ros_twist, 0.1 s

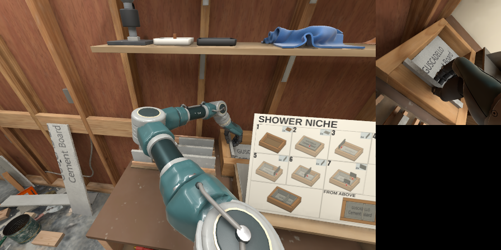R 119 -709 118, 2 0 -100, -91 -42 -2, 9, tips 15 35 125, 21 60 125, 4 58 125, -13 55 122, -27 55 109. Base. Head -66 33. Camera 88 -88 602, 34 -76 -55, -91 -41 0

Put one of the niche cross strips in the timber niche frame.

twist: {linear: {x: 0.000, y: 0.000, z: -0.005}, angular: {x: 0.00, y: 0.00, z: 0.00}}
gripper: {position: 0.009}
thumb: {thumb_x: 0.005, thumb_y: -0.025, thumb_z: 0.005}
index: {index_x: 0.000, index_y: 0.016, index_z: 0.005}
middle: {middle_x: -0.004, middle_y: 0.016, middle_z: 0.005}
ring: {ring_x: -0.004, ring_y: 0.010, ring_z: 0.001}
little: {little_x: 0.000, little_y: 0.000, little_z: 0.000}
cmd_vel: {linear: {x: 0.000, y: 0.000}, angular: {z: 0.00}}
head: {pan: 0.00, tilt: 0.00}
